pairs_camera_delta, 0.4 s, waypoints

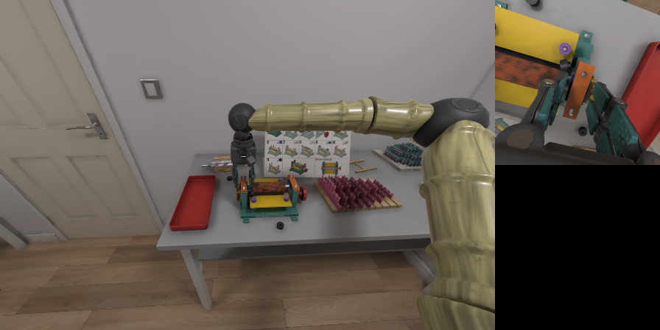R -14 55 614, 0 83 55, -100 2 -4, 40. Base. Camera 511, 0 -83 -55

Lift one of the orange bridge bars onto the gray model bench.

position x=+0 y=+1 z=+0 rotation rx=+0.0 ry=+0.3 rz=-0.4 grip=-24 | base forward=+0 left=+0 turn_left=+0.0
